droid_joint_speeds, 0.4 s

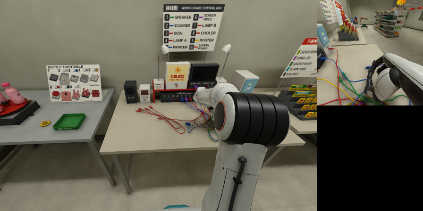R joints 12 17 104 -74 67 131, 627 -300 64, 45 -25 -86, -50 -87 0, 0, tips 27 57 156, 31 73 157, 9 64 89, -14 61 79, -31 59 72. Torso joints 341. Base. Head -3 37. Camera 28 151 622, 80 -4 -60, -5 -100 0

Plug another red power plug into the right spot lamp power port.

[0.00, 0.00, 0.00, 0.00, 0.00, 0.00, 1.00, 0.000, 0.000, 0.000, 0.000, 0.000, 0.000, 0.000, 0.000, 0.000, 0.000, 0.000, 0.000, 0.000, 0.000, 0.000, 0.000, 0.000, 0.000, 0.000, 0.00, 0.00]
